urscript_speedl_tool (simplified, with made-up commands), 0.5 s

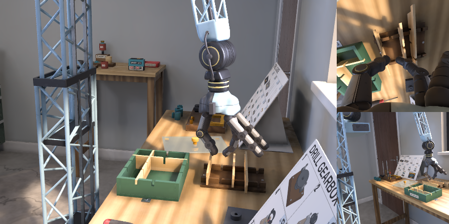R 162 421 1134, 7 100 -3, 90 -8 -44, 13, tips 0 -19 175, 30 124 157, 0 17 178, -30 123 159. Camera 516, 1 26 96, 100 -2 0

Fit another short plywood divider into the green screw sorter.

speedl(in_tool([0.014, 0.070, 0.011, 0.03, 0.04, -0.49]), a=5)
rq_move(232)
set_thumb([0.000, 0.000, 0.000])
set_index([0.000, 0.000, 0.000])
set_middle([0.000, 0.000, 0.000])
set_ring([0.000, 0.000, 0.000])
